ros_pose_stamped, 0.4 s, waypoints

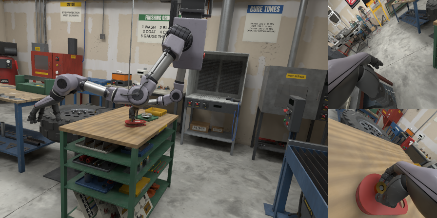R 426 -361 55, -1 0 -100, 50 -87 -1, 30, tips 15 26 124, 23 71 125, 5 70 125, -12 65 122, -32 65 109. L 592 425 219, 0 0 -100, -100 0 0, 96, tips 15 12 123, 26 -105 124, 5 -106 125, -16 -106 122, -40 -102 103. Base. Camera -73 1285 536, 14 -97 -21, -98 -16 9
right_pose: {position: {x: 0.4261, y: -0.3606, z: 0.0548}, orientation: {x: -0.966, y: -0.257, z: 0.006, w: 0.002}}
right_gripper: {position: 0.0297}
right_thumb: {thumb_x: 0.0151, thumb_y: 0.0261, thumb_z: 0.1237}
right_index: {index_x: 0.0227, index_y: 0.0712, index_z: 0.1249}
right_middle: {middle_x: 0.0050, middle_y: 0.0704, middle_z: 0.1249}
right_ring: {ring_x: -0.0124, ring_y: 0.0648, ring_z: 0.1218}
right_little: {little_x: -0.0319, little_y: 0.0654, little_z: 0.1088}
left_pose: {position: {x: 0.5919, y: 0.4245, z: 0.2195}, orientation: {x: 0.707, y: -0.707, z: 0.000, w: 0.001}}
left_gripper: {position: 0.0960}
left_thumb: {thumb_x: 0.0150, thumb_y: 0.0120, thumb_z: 0.1231}
left_index: {index_x: 0.0259, index_y: -0.1054, index_z: 0.1244}
left_middle: {middle_x: 0.0050, middle_y: -0.1062, middle_z: 0.1253}
left_ring: {ring_x: -0.0161, ring_y: -0.1063, ring_z: 0.1217}
left_little: {little_x: -0.0397, little_y: -0.1020, little_z: 0.1032}
base: {forward: 0.0000, left: 0.0000, turn_left: 0.000}

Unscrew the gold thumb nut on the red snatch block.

right_pose: {position: {x: 0.4261, y: -0.3606, z: 0.0548}, orientation: {x: -0.755, y: -0.656, z: 0.001, w: 0.002}}
right_gripper: {position: 0.0140}
right_thumb: {thumb_x: 0.0169, thumb_y: 0.0441, thumb_z: 0.1186}
right_index: {index_x: 0.0216, index_y: 0.0591, index_z: 0.1224}
right_middle: {middle_x: 0.0050, middle_y: 0.0635, middle_z: 0.1230}
right_ring: {ring_x: -0.0125, ring_y: 0.0647, ring_z: 0.1219}
right_little: {little_x: -0.0323, little_y: 0.0653, little_z: 0.1088}
left_pose: {position: {x: 0.5930, y: 0.4241, z: 0.2201}, orientation: {x: 0.707, y: -0.707, z: 0.000, w: 0.000}}
base: {forward: 0.0000, left: -0.0001, turn_left: 0.000}
